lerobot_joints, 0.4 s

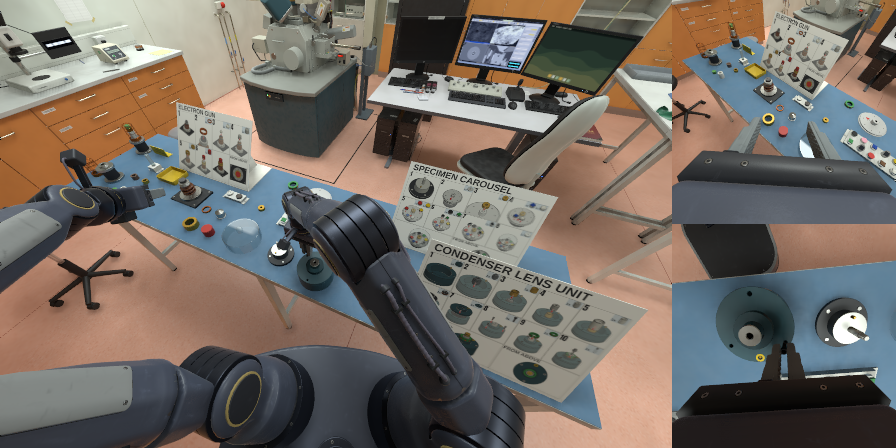R joints -57 68 -29 73 14 57 51, 452 147 85, 0 0 -100, 31 95 0, 8. L joints -8 -13 -43 111 -2 15 151, 413 525 331, 77 28 -58, 35 -94 0, 66. Torso joints 568. Base. Camera 48 11 727, 63 7 -77, 11 -99 0
{"right_j1.pos": -57.3, "right_j2.pos": 68.1, "right_j3.pos": -29.0, "right_j4.pos": 72.8, "right_j5.pos": 14.4, "right_j6.pos": 57.1, "right_j7.pos": 50.9, "right_grip.pos": 8, "left_j1.pos": -7.5, "left_j2.pos": -13.1, "left_j3.pos": -43.2, "left_j4.pos": 111.0, "left_j5.pos": -2.0, "left_j6.pos": 15.1, "left_j7.pos": 151.2, "left_grip.pos": 60, "t1.pos": 568.0, "forward.pos": 0.0, "left.pos": 0.0, "turn_left.pos": 0.0}

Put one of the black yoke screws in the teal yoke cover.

{"right_j1.pos": -56.9, "right_j2.pos": 69.0, "right_j3.pos": -28.7, "right_j4.pos": 73.0, "right_j5.pos": 14.5, "right_j6.pos": 55.9, "right_j7.pos": 50.7, "right_grip.pos": 0, "left_j1.pos": -7.5, "left_j2.pos": -13.1, "left_j3.pos": -43.2, "left_j4.pos": 111.0, "left_j5.pos": -2.1, "left_j6.pos": 15.1, "left_j7.pos": 151.2, "left_grip.pos": 60, "t1.pos": 568.0, "forward.pos": 0.0, "left.pos": 0.0, "turn_left.pos": 0.0}
